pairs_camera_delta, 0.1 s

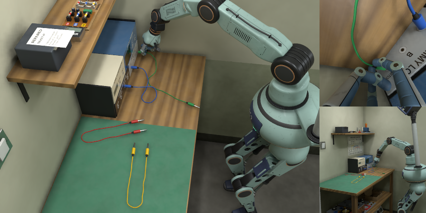R -76 -287 1817, -33 57 75, -93 -34 -14, 16, tips 0 29 102, 9 2 143, -9 2 143. Base. Camera 1211, -2 -66 -75

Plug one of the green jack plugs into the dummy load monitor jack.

position x=+1 y=+0 z=+0 grip=+4 thumb thumb_x=+0 thumb_y=+0 thumb_z=+0 index index_x=-20 index_y=-7 index_z=-15 middle middle_x=+21 middle_y=-7 middle_z=-15 | base forward=+0 left=+0 turn_left=+0.0
